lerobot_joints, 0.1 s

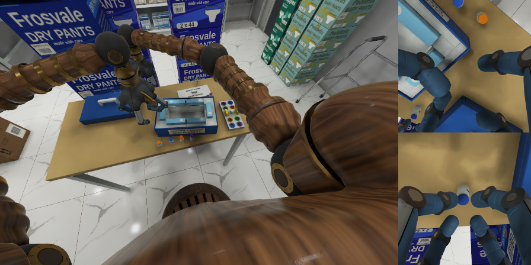R joints 7 84 -84 55 82 -92 14, 834 30 93, -2 -1 -100, 82 57 -2, 31, tips 0 -25 179, 26 0 179, 0 25 179, -25 0 178. L joints 35 89 -82 123 93 -97 71, 533 59 189, 0 0 -100, -96 28 0, 60, tips 0 37 175, 34 0 132, 0 -42 179, -34 0 132. Torso joints 244. Base. Camera 101 -22 672, 47 -18 -87, -36 -93 0
{"right_j1.pos": 6.7, "right_j2.pos": 83.9, "right_j3.pos": -84.4, "right_j4.pos": 55.4, "right_j5.pos": 82.1, "right_j6.pos": -91.7, "right_j7.pos": 13.7, "right_grip.pos": 16, "right_thumb_x.pos": 0.0, "right_thumb_y.pos": -25.4, "right_thumb_z.pos": 179.0, "right_index_x.pos": 25.6, "right_index_y.pos": 0.0, "right_index_z.pos": 179.4, "right_middle_x.pos": -0.2, "right_middle_y.pos": 24.9, "right_middle_z.pos": 178.9, "right_ring_x.pos": -25.4, "right_ring_y.pos": -0.4, "right_ring_z.pos": 178.5, "left_j1.pos": 35.1, "left_j2.pos": 88.8, "left_j3.pos": -81.8, "left_j4.pos": 122.7, "left_j5.pos": 93.4, "left_j6.pos": -97.5, "left_j7.pos": 71.2, "left_grip.pos": 31, "left_thumb_x.pos": 0.0, "left_thumb_y.pos": 37.0, "left_thumb_z.pos": 175.1, "left_index_x.pos": 34.3, "left_index_y.pos": -0.2, "left_index_z.pos": 132.4, "left_middle_x.pos": -0.1, "left_middle_y.pos": -42.4, "left_middle_z.pos": 178.7, "left_ring_x.pos": -34.0, "left_ring_y.pos": -0.2, "left_ring_z.pos": 132.2, "t1.pos": 244.3, "forward.pos": 0.0, "left.pos": 0.0, "turn_left.pos": 0.0}

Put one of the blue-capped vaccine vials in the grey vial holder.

{"right_j1.pos": 7.0, "right_j2.pos": 84.0, "right_j3.pos": -86.1, "right_j4.pos": 55.9, "right_j5.pos": 82.6, "right_j6.pos": -89.9, "right_j7.pos": 14.1, "right_grip.pos": 16, "right_thumb_x.pos": 0.0, "right_thumb_y.pos": -24.7, "right_thumb_z.pos": 179.0, "right_index_x.pos": 25.6, "right_index_y.pos": -0.8, "right_index_z.pos": 179.5, "right_middle_x.pos": -0.3, "right_middle_y.pos": 25.0, "right_middle_z.pos": 178.8, "right_ring_x.pos": -25.5, "right_ring_y.pos": -0.3, "right_ring_z.pos": 178.5, "left_j1.pos": 35.1, "left_j2.pos": 88.9, "left_j3.pos": -81.6, "left_j4.pos": 122.7, "left_j5.pos": 93.5, "left_j6.pos": -97.5, "left_j7.pos": 71.2, "left_grip.pos": 31, "left_thumb_x.pos": 0.0, "left_thumb_y.pos": 37.6, "left_thumb_z.pos": 175.9, "left_index_x.pos": 34.4, "left_index_y.pos": -0.3, "left_index_z.pos": 132.3, "left_middle_x.pos": -0.1, "left_middle_y.pos": -43.0, "left_middle_z.pos": 178.5, "left_ring_x.pos": -33.9, "left_ring_y.pos": 0.5, "left_ring_z.pos": 131.9, "t1.pos": 242.7, "forward.pos": 0.0, "left.pos": 0.0, "turn_left.pos": 0.0}
